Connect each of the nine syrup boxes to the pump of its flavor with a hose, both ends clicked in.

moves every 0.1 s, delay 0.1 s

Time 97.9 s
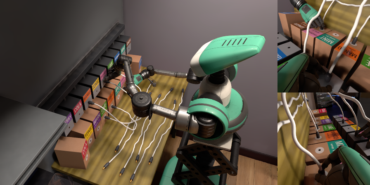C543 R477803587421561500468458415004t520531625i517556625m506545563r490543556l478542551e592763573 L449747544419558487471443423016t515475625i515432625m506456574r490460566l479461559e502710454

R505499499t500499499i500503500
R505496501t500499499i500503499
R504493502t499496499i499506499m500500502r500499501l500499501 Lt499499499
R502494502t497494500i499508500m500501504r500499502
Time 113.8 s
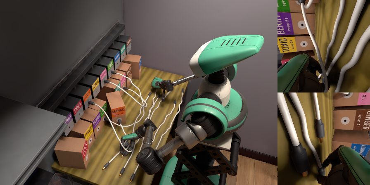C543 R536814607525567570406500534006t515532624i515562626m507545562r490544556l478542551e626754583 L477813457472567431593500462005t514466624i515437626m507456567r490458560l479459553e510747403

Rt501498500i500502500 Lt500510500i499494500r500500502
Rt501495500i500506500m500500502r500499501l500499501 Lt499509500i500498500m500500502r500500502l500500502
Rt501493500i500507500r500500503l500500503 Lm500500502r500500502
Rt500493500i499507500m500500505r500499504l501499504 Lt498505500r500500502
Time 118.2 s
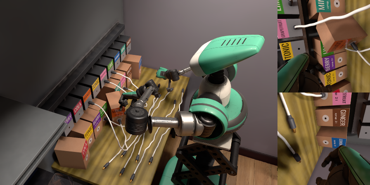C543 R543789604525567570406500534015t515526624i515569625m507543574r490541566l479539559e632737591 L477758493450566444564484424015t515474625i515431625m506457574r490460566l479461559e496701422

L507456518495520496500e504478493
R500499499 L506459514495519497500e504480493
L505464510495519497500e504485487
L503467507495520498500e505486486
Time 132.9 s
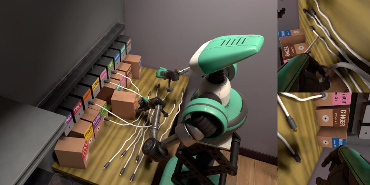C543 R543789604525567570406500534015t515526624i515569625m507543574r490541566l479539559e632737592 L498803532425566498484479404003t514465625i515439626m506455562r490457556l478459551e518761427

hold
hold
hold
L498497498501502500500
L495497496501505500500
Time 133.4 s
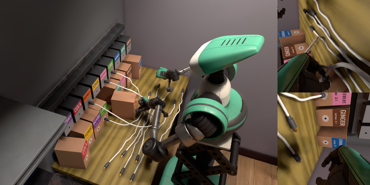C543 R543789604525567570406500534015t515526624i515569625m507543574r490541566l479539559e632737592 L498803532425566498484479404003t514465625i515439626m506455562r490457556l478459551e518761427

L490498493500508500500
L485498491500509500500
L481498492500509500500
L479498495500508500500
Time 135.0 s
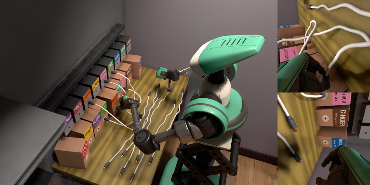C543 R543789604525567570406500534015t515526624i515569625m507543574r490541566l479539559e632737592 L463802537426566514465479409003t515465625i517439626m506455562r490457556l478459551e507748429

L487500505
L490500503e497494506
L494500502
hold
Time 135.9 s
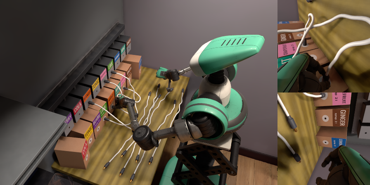C543 R543789604525567570406500534015t515526624i515569625m507543574r490541566l479539559e632737592 L457802539426566514464480409002t515464625i516439626m506455563r490457556l478459551e506745433

L487499501508500497500i509543474r500500499
L485499499511500496500l500500499
L483499500513499495500
L482499501513499495500
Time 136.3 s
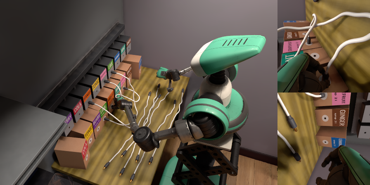C543 R544788604525567570406499534015t515526624i515569625m507543574r490541566l479539559e632737592 L456802539430568523463493407000t516461624i517436626m506455563r490457556l478459551e506746431

L483499501512499496500
L485499501510499498500
L487499501508498499500t504463479i507545476m500500499
L494499502t501474487i505538483m500500502r500501502l501500501
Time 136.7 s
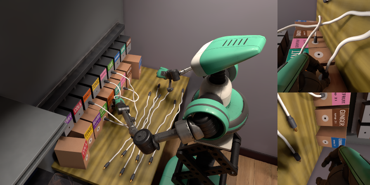C543 R544788604525567570406499534015t515526624i515569625m507543574r490541566l479539559e632737592 L455802539434568533463508408000t518459623i517434627m506455563r490457556l478459551e506746428

L500499502t498497498i501516495m500501507r500502506l501501503
L501500502t497513501i499500498m500500508l501502507
L502499501t497515501i498496499m500501508l500502505
L502495499t498514501i498495499m500500505r500500502l500501504
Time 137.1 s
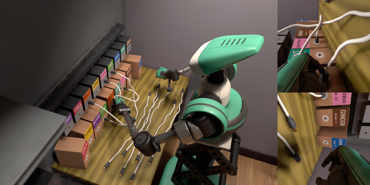C543 R543789604525567570406500534015t515526624i515569625m507543574r490541566l479539559e632737592 L455802540433567534464510407006t516467624i516435625m506456570r490459561l479460556e507749427

L503492497t499506501m500500502r500500502l500500504
L502493498t500501500i500499500m500500501r500500502l501500504
L501497499r500500502l501500504
Lr500500502
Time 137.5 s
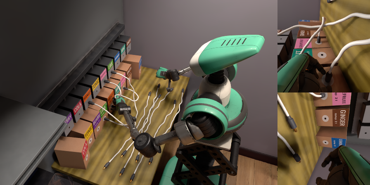C543 R543789604525567570406499534015t515526624i515569625m507543574r490541566l479539559e632737592 L456800539433567533464511407017t515476624i515431625m507456574r490459564l479461560e508749425

Lt500499500i500501500
hold
L504495498
L511488493
L522483485498500500500l500500499
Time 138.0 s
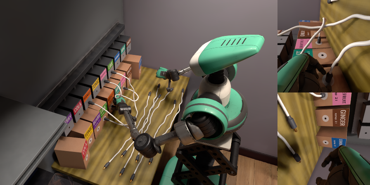C543 R543789604525567570406500534015t515526624i515569625m507543574r490541566l479539559e632737592 L457799538433567533464511407016t515475624i515432625m507457574r490459566l479461562e508749425

L531483475496500501500
L537483467495500502500l500500498
L539481463494500502500
L536477461493500503500l500500498
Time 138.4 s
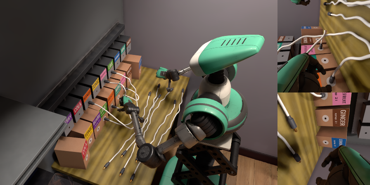C543 R543789604525567570406500534015t515526624i515569625m507543574r490541566l479539559e632737592 L468793530432567531464506407016t515475624i515432625m507457574r490459566l479461561e511752412

L530472460491499503500
L521467460490499503500
L513463463490500503500
L508465468491500503500
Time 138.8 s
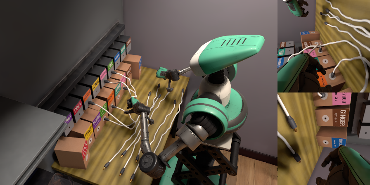C543 R543789604525567570406500534015t515526624i515569625m507543574r490541566l479539559e632737592 L481780512429567522464492407016t515475624i515432625m507457574r490459566l479461559e513749398

L505472474492500502500
L503482483494500501500
L501492492
hold
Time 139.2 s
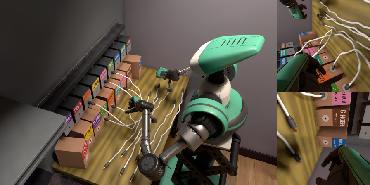C543 R543789604525567570406500534015t515526624i515569625m507543574r490541566l479539559e632737592 L483770503427566516464483408016t515475624i515432625m507457574r490459566l479461559e512741391

hold
hold
hold
L500493498496500502500t500501500i499499500
L499486496492499504500
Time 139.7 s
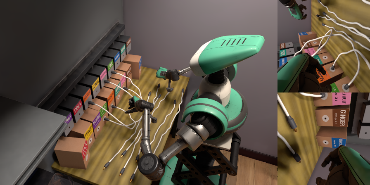C543 R543789604525567570406500534015t515526624i515569625m507543574r490541566l479539559e632737592 L483770502427566516464482408016t515475624i515432625m507457574r490459566l479461559e512740391

L496479497487499505500i500499500
L493477499484498506500
L487474501482498507500
L482473503481499507500
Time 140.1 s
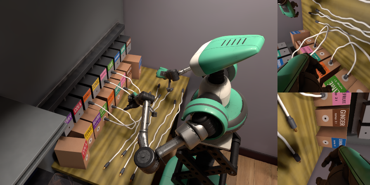C543 R543789604525567570406500534015t515526624i515569625m507543574r490541566l479539559e632737592 L481762501422562502468463413017t515476624i515431625m507457574r490459566l479461559e507737397

L476472505480500507500
L473472507480500507500
L470472510481501507500
L467473512481501507500
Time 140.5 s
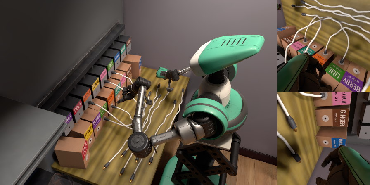C543 R543789604525567570406500534015t515526624i515569625m507543574r490541566l479539559e632737592 L471751502416553486473438427017t515476624i515431625m507457574r490459566l479461559e500730411

L462478510481501507500
L458485506482501507500
L453493500483501507500e497481520
L451499495485501507500
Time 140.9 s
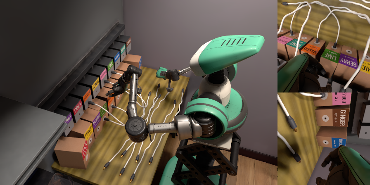C543 R543789604525567570406500534015t515526624i515569625m507543574r490541566l479539559e632737592 L455742505412540476478419446017t515476624i515431625m507457574r490459566l479461559e496720425

L456504492488501506500
L467506492492501504500
L482505495
hold
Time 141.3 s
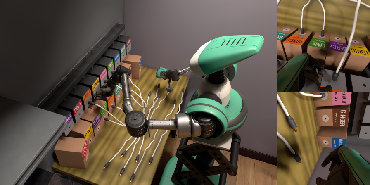C543 R543789604525567570406500534015t515526624i515569625m507543574r490541566l479539559e632737592 L439743502409530471484410459017t515476624i515431625m507457574r490459566l479461559e496716430

hold
L501500500500500500500
hold
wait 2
L498506494
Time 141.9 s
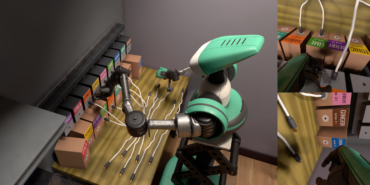C543 R543789604525567570406500534015t515526624i515569625m507543574r490541566l479539559e632737592 L438743502409530471484410459017t515476624i515431625m507457574r490459566l479461559e496716430

L496513487
L495517483
L496515485t501497500i500502500
L498509491t501495500i500504500
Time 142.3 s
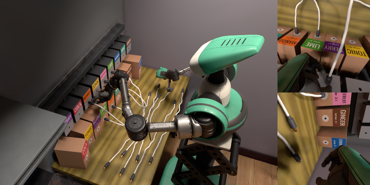C543 R543789604525567570406500534015t515526624i515569625m507543574r490541566l479539559e632737592 L437748497409530471484410459017t515476624i515431625m507457574r490459566l479461559e496718426

L500503497t500495500i500504500
L501500500t500496500i500505500
Lt500496500i500505500
Lt500496500i500505500
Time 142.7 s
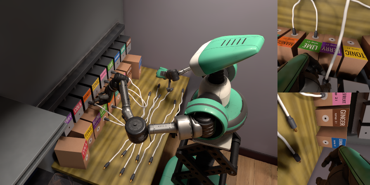C543 R543789604525567570406500534015t515526624i515569625m507543574r490541566l479539559e632737592 L437750496409530471484410459009t515470624i515436625m507457574r490459566l479461559e496720424

Lt500496500i501505500
Lt500496500i501505500
Lt500501500i501505500
Lt500494498i500506498
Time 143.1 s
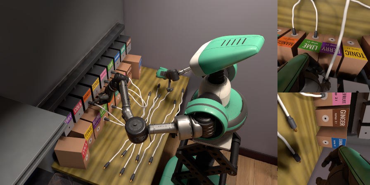C543 R543789604525567570406500534015t515526624i515569625m507543574r490541566l479539559e632737592 L437750496409530471484410459003t515467625i516441626m507457574r490459566l479461559e496720424

Lt500492497i500507497m500500498r500500499l500500499
Lt500491498i501507498m500500497r500500497l500499498
Lt500491498i501508498m500500497
L497499501501499500500t501490497i502509497m500500497r500500497l500499498
L493498501502499499500t501489497i502511496m500500497r500500497l500500498
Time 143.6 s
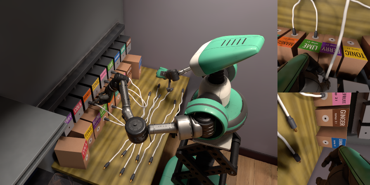C543 R543789604525567570406500534015t515526624i515569625m507543574r490541566l479539559e632737592 L437750496409530471484410459000t515465624i516442626m507456571r490459563l479460557e496720424

L491498501506500498500t500488497i502512496m500500497l500500498
L488498500510500496500t499487496i501513495r500499498
L487498500513500495500t500486496i502514495
L485498500515500495500t500485494i502515494m500500499
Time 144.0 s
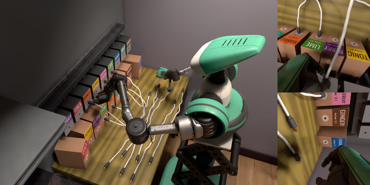C543 R544788604525567570406499534015t515526624i515569625m507543574r490541566l479539559e632737592 L436750496411537473480415451000t516464624i516443625m507456568r490459560l478460555e496720423

L484499500516500495500i502516494
L484499500516500495500t500485495
L485499500513500496500r500500501
L486500501509500498500t500489497i501513496
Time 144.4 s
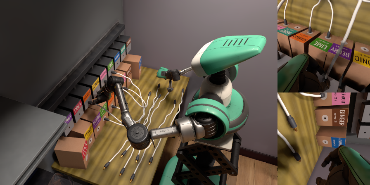C543 R544788604525567570406499534015t515526624i515569625m507543574r490541566l479539559e632737592 L436749496414548482474429435000t516463624i516442625m507456567r490458560l478460555e497722417

L491500500505499500500t500496499i501504499r499500500
L497501500t500501500i501500500r500500499
L499501500t500502500i500499500
L500501500501500500500t500502500i499498500
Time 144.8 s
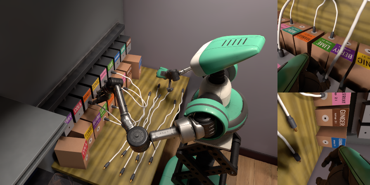C543 R543788604525567570406499534015t515526624i515569625m507543574r490541566l479539559e632737592 L436749496415550484473433431001t516465624i517441626m507456567r490459560l478460555e498723414

L502497502t500502500i499497500
L503494504t500505500i499493500m500500501r500500501l500500501
L502494505t499510500i499490499m500501503r500501503l500500502
L501498502t499507500i499493499m500501504r500501505l501501503
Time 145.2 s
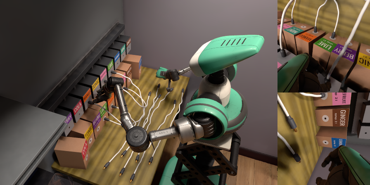C543 R543789604525567570406500534015t515526624i515569625m507543574r490541566l479539559e632737592 L437748497415550485473433431008t516469624i516436626m507456568r490459560l478460555e497723414

Li499497500
Li499500500m500499504l500500502
Lm500500502r500500502
Li500501500m500499502l500500501
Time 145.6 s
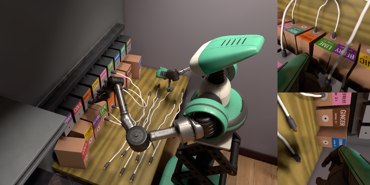C543 R543789604525567570406500534015t515526624i515569625m507543574r490541566l479539559e632737592 L437748497415550485473433431016t515475624i515431625m507457573r490460565l479461559e497723414

L501499501
R499500500 L505495503
R497501498 L511489505
R491505495 L517481505501499499500e498490502
R486509493 L520475504503496499500
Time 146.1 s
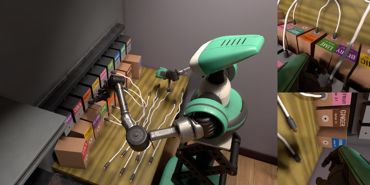C543 R543789604525567570406500534015t515526624i515569625m507543574r490541566l479539559e631738591 L439746498415550485473433431016t515475624i515431625m507456574r491460566l479461559e497722415

R481511491500501500500 L521469496505492498500
R481511491 L519466487508489498500
R483510492500501500500 L513469476510486497500
R487508494500501500500 L507476468511484497500
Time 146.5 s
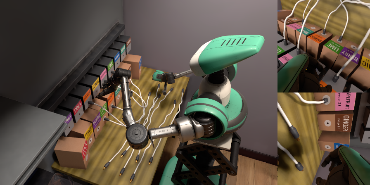C543 R536793601526567570406500535015t515526624i515569625m507543574r490541566l479539559e626749587 L447735497417553481479439424016t515475624i515431625m507456574r491460566l479461559e497718413

R490507495 L502486462511482498500
R493507497 L499495458511482499500
R496506499 L496506456510482500500
R497506501500499500500 L495513456509482500500
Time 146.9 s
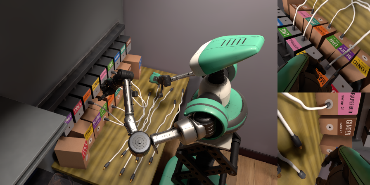C543 R532796599527567569407500536015t515526624i515569625m507543574r490541566l479539559e622754584 L449728482425559471496452412016t515475624i515431625m507456574r491460566l479461559e500718402

R498505502 L495522458509481500500
R498505502500498500500 L496528461508481501500
R498504502 L499535466508481502500e520506470
R499504502 L502539471507481503500e518505476
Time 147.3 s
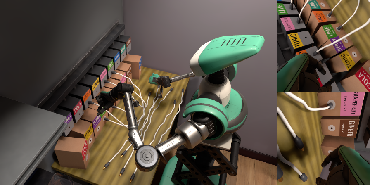C543 R530799599526567570406500535015t515526624i515569625m507543574r490541566l479539559e621755583 L448737465433563460520464409016t515475624i515431625m507456574r491460566l479461559e507722387

R499504503500499501500 L506542476507481503500
R499504503500498501500 L510545480507481503500
R500503504500498500500 L514547482507481504500
R501502505500498500500 L518548484507482505500
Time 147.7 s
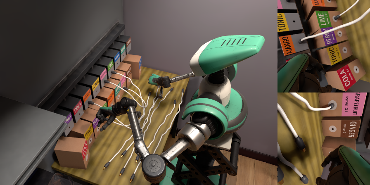C543 R530800600524567570406500533015t515526624i515569625m507543574r490541566l479539559e622755583 L450753454443565450545474415016t515475624i515431625m507456574r491460566l479461559e514725379

R503500506500498500500 L523550487507482505500
R505498507500498500500 L526550490507482505500
R507496508500497500500 L530549497506482506500
R508496509500497500500 L533547504506483506500
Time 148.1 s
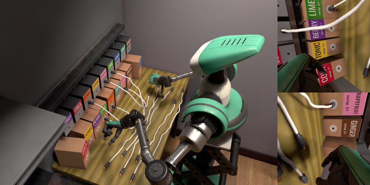C543 R531800603523567571405500531015t515526624i515569625m507543574r490541566l479539559e624752585 L459774448452567443567486427016t515475624i515431625m507456574r491460566l479461559e519731376

R510495510 L534543515505485506500e498534524
R511493510500499500500 L532538522504487505500
R510493509500499500500 L526528525503490504500
R508494507 L520520522502493503500
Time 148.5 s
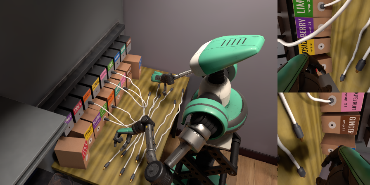C543 R534799606520567572404500528015t515526624i515569625m507543574r490541566l479539559e628746588 L472791452459567438582497442016t515475624i515431625m507456574r491460566l479461559e519744384

L511510513
L504504505
L500500500
hold
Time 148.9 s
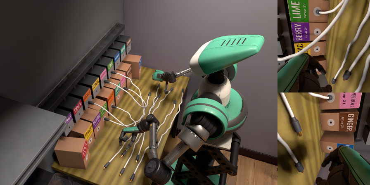C543 R536797608520567572404500527015t515526624i515569625m507543574r490541566l479539559e630742590 L477797458461567437585500448016t515475624i515431625m507456574r491460566l479461559e519751392

hold
hold
R501510500 L500510499
R501520500 L500520498
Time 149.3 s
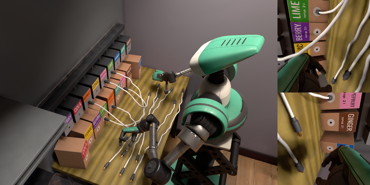C543 R536797608520567572404500527015t515526624i515569625m507543574r490541566l479539559e630742590 L477797458461567437585500448016t515475624i515431625m507456574r491460566l479461559e519751392

R501530500 L501530498500501500500
R500533500 L500532499
R500530500 L501530499500501500500
R500523500 L500522499
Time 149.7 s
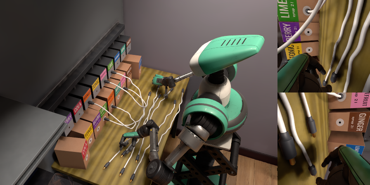C543 R537809608520567572404500527015t515526624i515569625m507543574r490541566l479539559e629748587 L477809457461567437585500447016t515475624i515431625m507456574r491460566l479461559e521754392

R500512500 L501513500
hold
hold
hold
